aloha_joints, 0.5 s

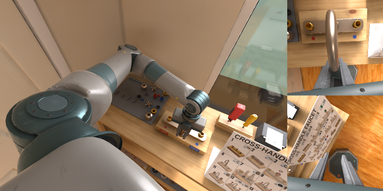R joints 103 58 -95 130 -82 90 -54, 463 -277 407, 0 0 -100, -82 -58 -1, 40. L joints 71 39 -95 126 -112 85 -71, 446 149 188, 0 0 -100, 35 -94 0, 23. Torso joints 873. Base. Head 47 48. Camera 109 57 816, 45 49 -75, 73 -68 0
[1.234, 0.680, -1.655, 2.197, -1.962, 1.490, -1.236, 0.18, 1.794, 1.012, -1.660, 2.265, -1.423, 1.569, -0.937, 0.31, 0.873, 0.000, 0.000, 0.000, 0.825, 0.840]

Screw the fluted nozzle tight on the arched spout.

[1.225, 0.679, -1.645, 2.195, -1.964, 1.497, -1.169, 0.29, 1.794, 1.012, -1.659, 2.264, -1.423, 1.569, -0.938, 0.31, 0.872, 0.000, 0.000, 0.000, 0.825, 0.840]
